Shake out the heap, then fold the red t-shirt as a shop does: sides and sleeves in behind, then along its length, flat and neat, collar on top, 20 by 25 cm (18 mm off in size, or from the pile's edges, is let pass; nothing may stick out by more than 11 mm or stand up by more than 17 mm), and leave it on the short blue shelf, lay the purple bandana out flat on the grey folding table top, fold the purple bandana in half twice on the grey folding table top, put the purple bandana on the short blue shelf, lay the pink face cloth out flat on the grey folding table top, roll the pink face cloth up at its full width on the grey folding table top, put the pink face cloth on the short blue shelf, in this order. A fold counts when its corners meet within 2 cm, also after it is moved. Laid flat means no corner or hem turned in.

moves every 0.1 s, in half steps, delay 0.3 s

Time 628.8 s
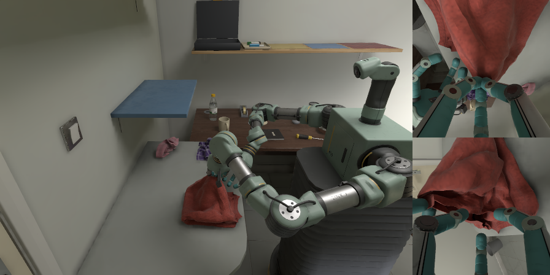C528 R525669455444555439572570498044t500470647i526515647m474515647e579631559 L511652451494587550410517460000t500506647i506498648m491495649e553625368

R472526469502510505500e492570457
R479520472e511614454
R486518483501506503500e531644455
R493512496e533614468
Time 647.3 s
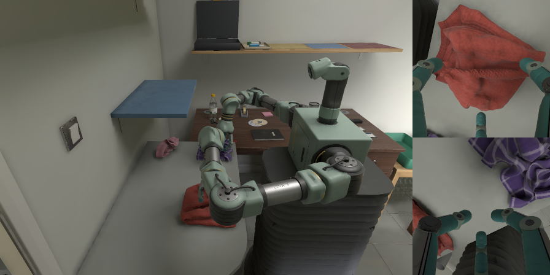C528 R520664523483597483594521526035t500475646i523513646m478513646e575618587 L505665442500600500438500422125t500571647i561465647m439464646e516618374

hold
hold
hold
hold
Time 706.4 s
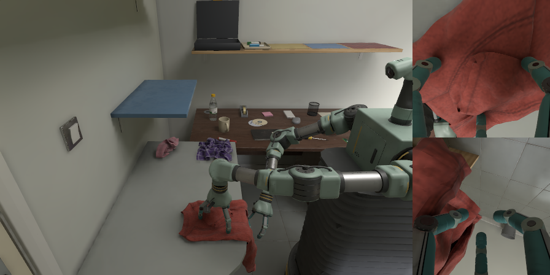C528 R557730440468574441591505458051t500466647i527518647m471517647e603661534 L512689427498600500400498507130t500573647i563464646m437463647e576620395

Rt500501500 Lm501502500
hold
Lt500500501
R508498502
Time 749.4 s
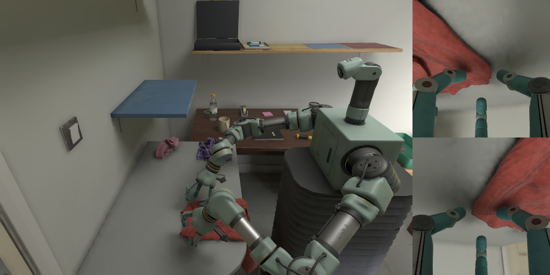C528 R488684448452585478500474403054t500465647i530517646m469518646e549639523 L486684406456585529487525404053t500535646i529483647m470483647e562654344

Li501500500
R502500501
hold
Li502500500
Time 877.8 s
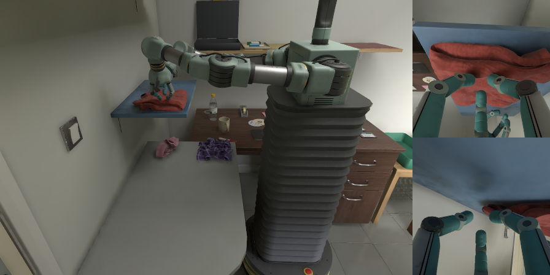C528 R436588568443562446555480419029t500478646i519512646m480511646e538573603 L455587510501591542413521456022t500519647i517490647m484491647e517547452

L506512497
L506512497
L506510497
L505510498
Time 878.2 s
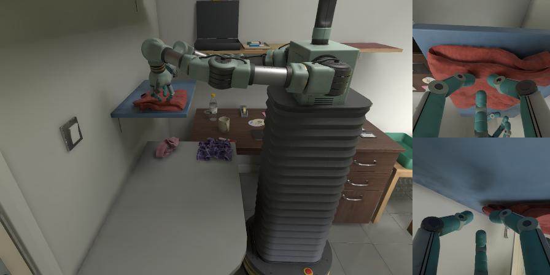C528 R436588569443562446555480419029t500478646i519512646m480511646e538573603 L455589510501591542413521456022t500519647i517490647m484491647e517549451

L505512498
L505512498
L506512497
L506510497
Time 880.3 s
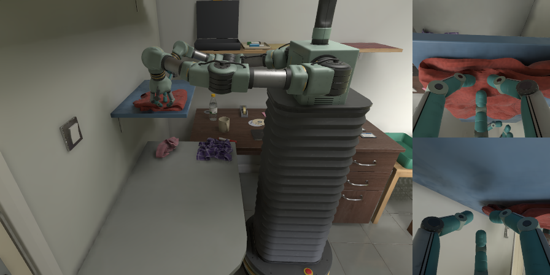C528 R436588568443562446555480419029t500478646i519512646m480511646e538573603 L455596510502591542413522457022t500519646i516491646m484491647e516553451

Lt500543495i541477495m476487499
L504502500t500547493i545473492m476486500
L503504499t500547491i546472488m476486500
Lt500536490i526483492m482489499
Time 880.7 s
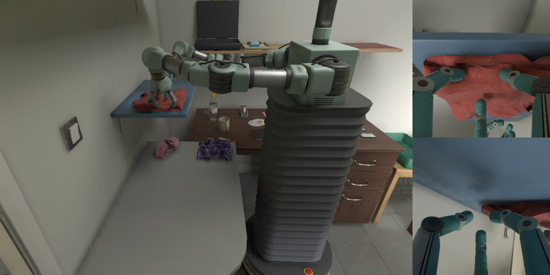C528 R437588569443562446555480419029t500478646i519512646m480511646e538573603 L455596511502590543411521459070t500545645i537480645m464479647e516553452

L504502497t500520493i497500504
L505502498t500504499i485508510
L507500499t500495503i485509509
L507500499t500490506i491505505m499500500
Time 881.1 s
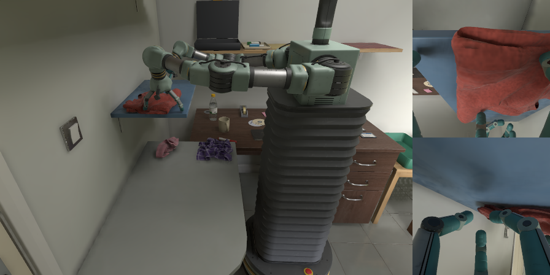C528 R436588569443562446555480419029t500478646i519512646m480511646e538573603 L455596511501591542411520459142t500593638i583453636m438464647e516552453

L508502502t500486507i493504503
Lt500485508i494504502
L509502505t500484507
Lt500483507i497503501
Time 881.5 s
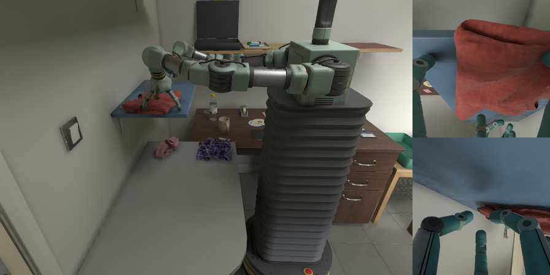C528 R436588568443562446555480419029t500478646i519512646m480511646e538573603 L455595511501591542411520459142t500594638i569460645m434462646e516552453

L510502503t500484506i499501500
L510504503t500485505i501500500
L511504504t500488503
L511502504t500490502i502499499
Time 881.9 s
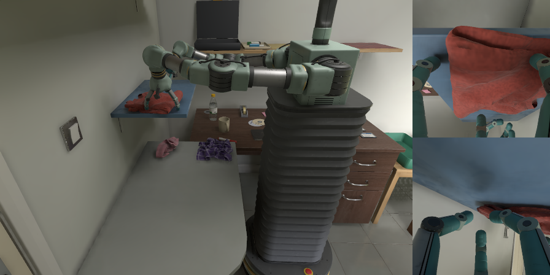C528 R436588568443562446555480419029t500478646i519512646m480511646e538573603 L454595512500591542411519459139t500582645i564463647m434462646e516552453

L511502504i501499500
L511502504
L511502504t500497501
Lt500498501
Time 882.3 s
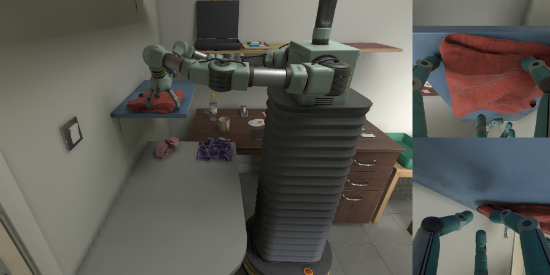C528 R436588568443562446555480419029t500478646i519512646m480511646e538573603 L454595512500591542411519459134t500573647i565463647m434462646e516552454

L510502503t500499501
L510502503t500499500
L510502503t500499500
L510502503t500501500
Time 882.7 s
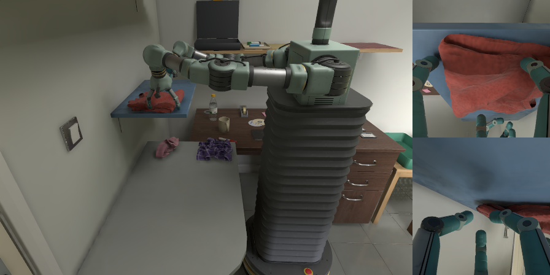C528 R436588568443562446555480419029t500478646i519512646m480511646e538573603 L455595513500591542411519459134t500572648i566462647m434462646e516552455

L510500503
L510500503t500501500
Lt500501500
L508502502
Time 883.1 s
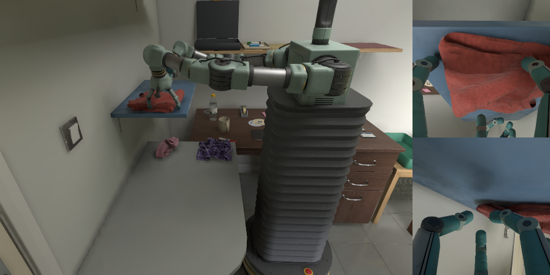C528 R436588568443562446555480419029t500478646i519512646m480511646e538573603 L455595514501591542411520459135t500573647i566462647m434462646e517551455

L508502502t500501500
L508500502
L508500502
L510500503
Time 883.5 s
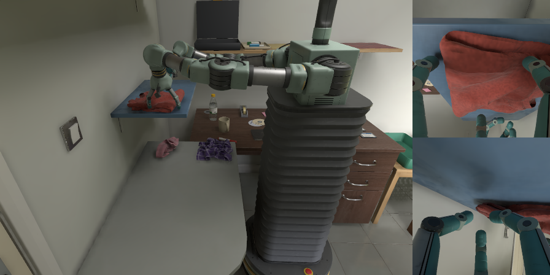C528 R436588568443562446555480419029t500478646i519512646m480511646e538573603 L455594514501591542411520459136t500575647i566462647m434462646e517551456

Lt500500499
L510502503t500500499
hold
L508500502
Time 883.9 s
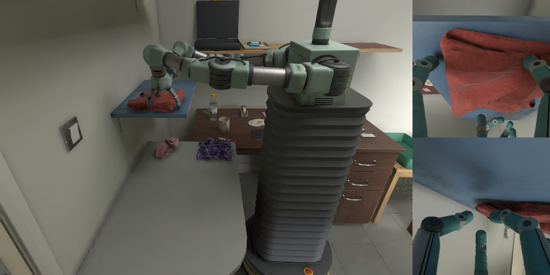C528 R436588568443562446555480419029t500478646i519512646m480511646e538573603 L455594515501591542411520459136t500576647i566462647m434462646e517551457

Lt500499501
L510500503
hold
hold
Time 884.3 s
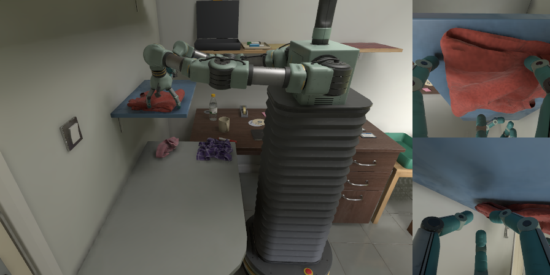C528 R436588568443562446555480419029t500478646i519512646m480511646e538573603 L455595516501591542411520459137t500577646i566462647m434462646e517551458

Lt500498501
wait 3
L508494498t500497501
L508486498
L508476498
L509466496
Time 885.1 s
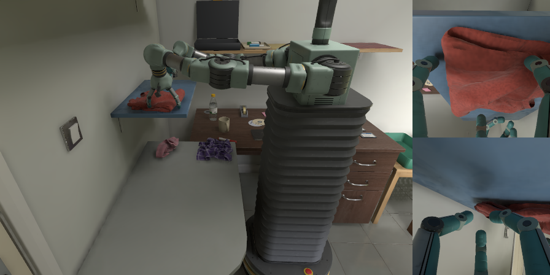C528 R436588568443562446555480419029t500478646i519512646m480511646e538573603 L455594516501591542411520459137t500577646i566462647m434462646e517551458

L510460494
L510458494t500501500
L510464494t500501499
L510472494t500501499
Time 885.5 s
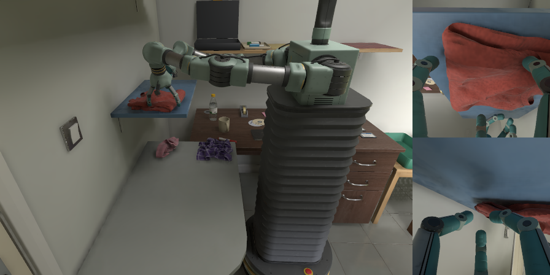C528 R436588569443562446555480419029t500478646i519512646m480511646e538573603 L455592516502591542411521459135t500575647i566462647m434462646e517549460

L510482494
hold
hold
hold
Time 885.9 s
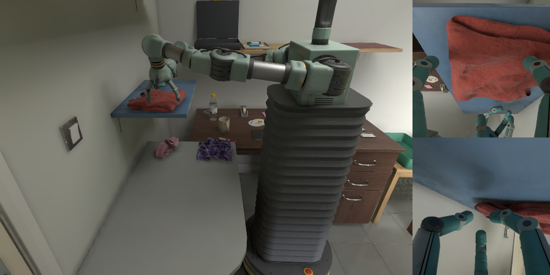C528 R436588569443562446555480419029t500478646i519512646m480511646e538573603 L455586516502591542411521459136t500575647i566462647m434462646e518544462

hold
L513486498501500503500t500504500i503498500m497498500
L514474499500500504500t500506500i505497500m495497500
L518454501499498506500
L521440500498498508500
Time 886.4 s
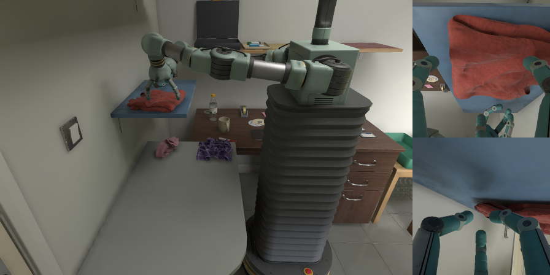C528 R436588568443562446555480419029t500478646i519512646m480511646e538573603 L455585516502591542411521459136t500576646i566462647m434462646e518544462

L522430501497498510500
L522426498494498511500
L521426495494498511500
L520428493492498510500
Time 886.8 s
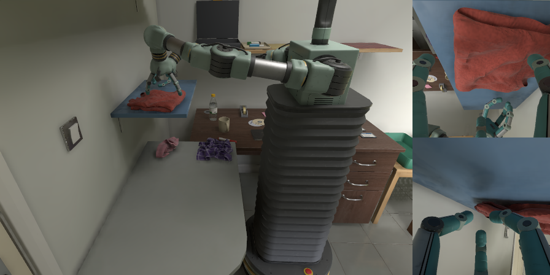C528 R436588568443562446555480419029t500478646i519512646m480511646e538573603 L456579517499591542411518458142t500582646i571459647m429459646e518541458

L517440489492498510500
L515452490493498508500
L510472490
hold
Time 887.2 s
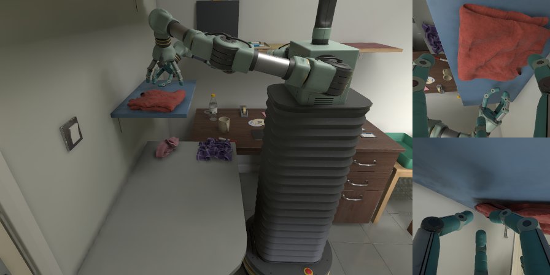C528 R436588569443562446555480419029t500478646i519512646m480511646e538573603 L459565516492592538410510457142t500582646i571459647m429459646e519534455

hold
hold
hold
hold
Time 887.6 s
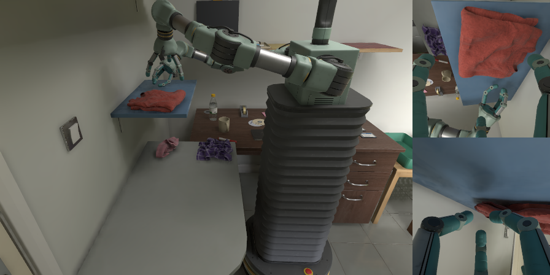C528 R436588568443562446555480419029t500478646i519512646m480511646e538573603 L459561515489593536411507456142t500582646i571459647m429459646e520530455

hold
hold
L507500495
hold
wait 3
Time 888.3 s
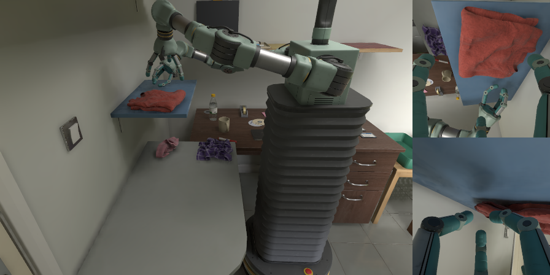C528 R436588568443562446555480419029t500478646i519512646m480511646e538573603 L459561515489593536411507456142t500582646i571459647m429459646e520530454

L523498496
L541498495
L556496494
L558496493
L542496493
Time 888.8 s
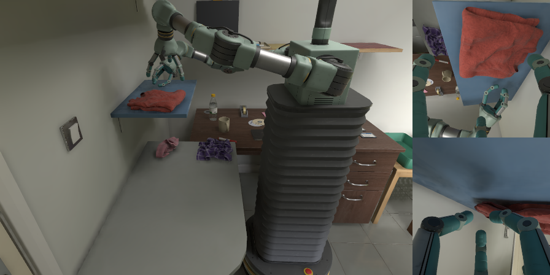C528 R436588569443562446555480419029t500478646i519512646m480511646e538573603 L460561515489593536411507456142t500582646i571459647m429459646e520530453

L525498496
hold
hold
hold
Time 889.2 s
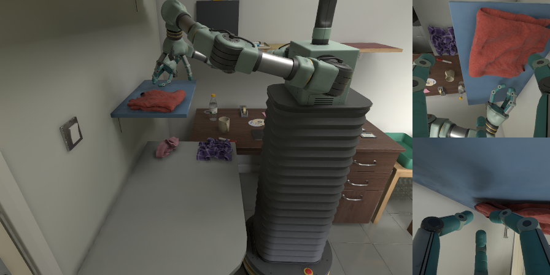C528 R436588568443562446555480419029t500478646i519512646m480511646e538573603 L468561515489593536411507456142t500582646i571459647m429459646e519532444

hold
hold
hold
L502496496
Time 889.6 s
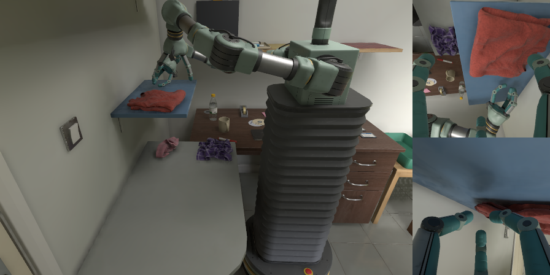C528 R436588569443562446555480419029t500478646i519512646m480511646e538573603 L469561515489593536411507456142t500582646i571459647m429459646e519532444

L501496498
hold
hold
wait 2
R507492495500498500500t500505500i497498500m504498500 L500500496503502499500t500491500i493504500m508505500
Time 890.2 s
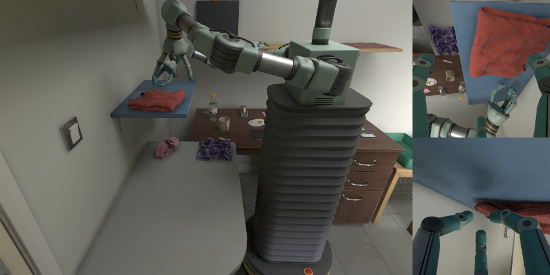C528 R436588568443562446555480419029t500478646i519512646m480511646e538573603 L469561515489593536411507456142t500582646i571459647m429459646e519532444

R512488495501496498500 L496506495506504497500t500487500i490506500m511506500
R517480493502494496500t500505500i496498500m504498500 L487512495510508494500t500488500i491505500m510506500
R521476491503492495500t500503500i496498500m504498500 L481518497513510493500t500492500i491505499m510506500
R522472489503490495500i498499499m502499499 L479520497515512492500t500494500i491505500m510506500
R523472487503490495500t500507497i492495496m509495496 L480522496515510492500t500496500i491505500m510506500
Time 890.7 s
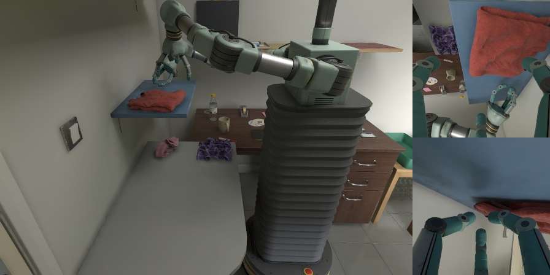C528 R437588568444562445556479420022t500482646i517510646m483509646e538572603 L468561515491592538410509457127t500571647i563464647m438464647e519532444

R523474487504490493500t500502499i498499499m502499499 L480522496516510491500t500495500i490506500m510506500
R524474486504490493500t500505497i494496497m506497497 L481526494516510491500t500494500i490506500m510506500
R525476484504490493500t500497502i502501503m497502503 L482526495518512492500t500492500i490506500m510506500
R523478483504488493500t500500501i500499500m501500500 L484528496518512492500t500492500i490506500m510506500
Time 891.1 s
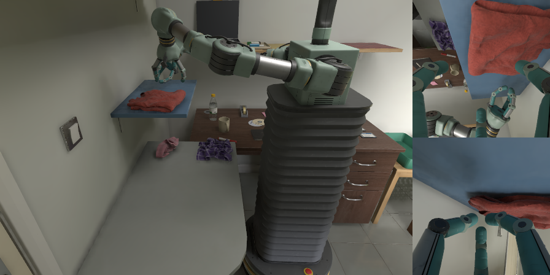C528 R440584567449565443559479422010t500487645i512507644m489506644e538569604 L464565515498589546408516464105t500563647i552470647m450471647e518536446

R524482481504488493500t500504499i495497498m505497498 L489530496518512492500t500491500i490506500m510506500
R522486480502488492500t500498501i502501501m498501501 L491530495518512492500t500492500i490506500m511506500
R523490478502488492500 L496528495515510494500t500492500i489506500m511506500
R524496477504488493500 L501524498509506496500t500489500i489506500m511506500
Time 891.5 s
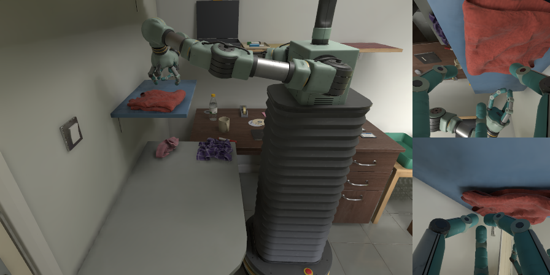C528 R443581565455568442563478425010t500487646i511506645m489506645e537565604 L461569515505584553407524471084t500555647i542476647m460477647e518539450

R526498473503490495500 L505520498t500488500i489506500m511506500
R525498470503490495500 L508518498t500488500i489507500m511506500
R522498469503490495500 L510518499t500487500i489507500m511506500
R520498468503490495500 L511518497t500487500i493504500m505503500
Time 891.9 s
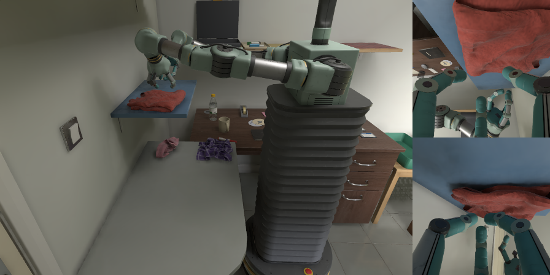C528 R447580562463571440567476430013t500485647i513507646m488507646e536562602 L458574515513579560407530480053t500542647i528484647m474485647e518541459

R519500465503492495500 L510516499t500487500i494503500m504503500
R519502465503492495500 L510516499t500488500
R518502467503492495500 L511514501t500495498i490506496m510506496
R517502468503492495500 L512516500t500497499i499501499m501500499
